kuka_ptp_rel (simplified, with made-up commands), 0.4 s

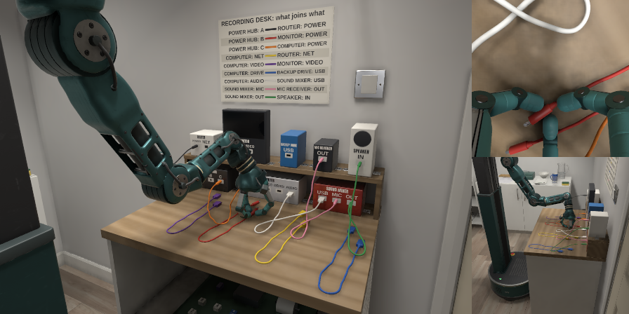R joints 4 25 81 -36 -89 -118, 539 -97 1, 0 0 -100, -32 95 0, 19, tips 0 -18 136, 16 9 136, -16 9 136. Torso joints 651. Base. Camera -258 -480 430, 85 46 -26, 47 -88 -2

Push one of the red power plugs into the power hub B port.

PTP_REL {A1 0.01, A2 0.06, A3 -0.15, A4 0.00, A5 0.06, A6 0.03}
GRIP(6.1)
SET_thumb({thumb_x 0.0, thumb_y 7.3, thumb_z -0.7})
SET_index({index_x -6.3, index_y -3.3, index_z -0.5})
SET_middle({middle_x 6.0, middle_y -3.7, middle_z 0.3})
